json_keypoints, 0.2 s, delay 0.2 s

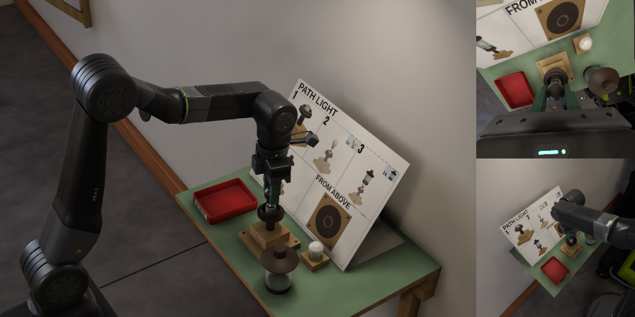R 556 -101 161, 0 1 -100, -32 -95 -1, 33. Camera -167 -991 1167, 45 64 -62, 82 -58 0
{"arm": {"points": [555.5, -101.8, 281.0, 564.1, -76.3, 161.2, 547.2, -126.1, 160.9]}}

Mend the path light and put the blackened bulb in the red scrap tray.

{"arm": {"points": [549.5, -84.0, 309.9, 559.6, -62.3, 190.2, 546.6, -105.1, 189.8]}}
